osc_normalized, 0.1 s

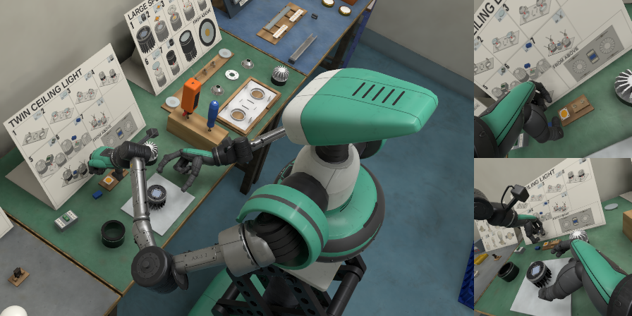R 414 34 70, 12 88 -46, 99 -13 0, 80, tips 15 -1 124, 24 94 125, 6 95 125, -10 40 66, -21 39 59. L 577 131 58, 0 0 -100, -100 1 0, 20, tips 17 -23 107, 17 -71 108, 6 -44 74, -10 -40 66, -21 -39 60. Base. Camera -48 891 1384, 20 -61 -77, -84 -51 18

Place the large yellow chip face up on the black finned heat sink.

[0.000, 0.000, 0.000, 0.000, 0.000, 0.000, -0.67, 0.000, 0.000, 0.000, 0.000, 0.000, 0.000, 0.000, 0.000, 0.000, 0.000, 0.000, 0.000, 0.000, 0.000, 0.000, -0.002, -0.002, -0.046, 0.000, 0.000, 0.000, 0.60, 0.000, 0.000, 0.000, 0.000, 0.000, 0.000, 0.000, 0.000, 0.000, 0.000, 0.000, 0.000, 0.000, 0.000, 0.000, 0.000, 0.000, 0.000]
